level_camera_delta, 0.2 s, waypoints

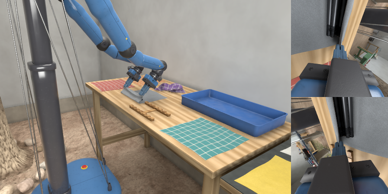R -18 424 1299, -56 74 -36, 62 67 41, 2. L -134 426 1479, -57 74 -36, -62 -67 -40, 2. Base. Camera 478, 0 32 95, 100 -1 0

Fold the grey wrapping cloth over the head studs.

R502502501500500500498 L501502501500500500498 B500500500
